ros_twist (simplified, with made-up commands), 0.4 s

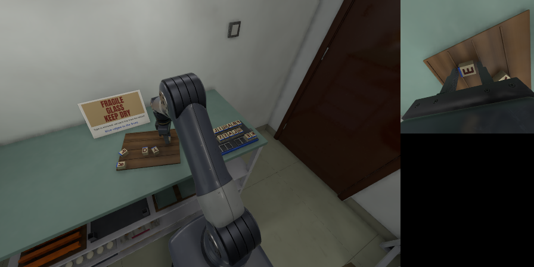R 597 23 886, 0 0 -100, -90 43 0, 46. Base. Head -26 47. Camera 13 118 1522, 61 -31 -73, -45 -90 0

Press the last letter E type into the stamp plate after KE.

twist: {linear: {x: 0.000, y: 0.001, z: -0.006}, angular: {x: 0.01, y: 0.00, z: 0.00}}
gripper: {position: 0.046}
cmd_vel: {linear: {x: 0.000, y: 0.000}, angular: {z: 0.000}}
head: {pan: 0.00, tilt: 0.00}
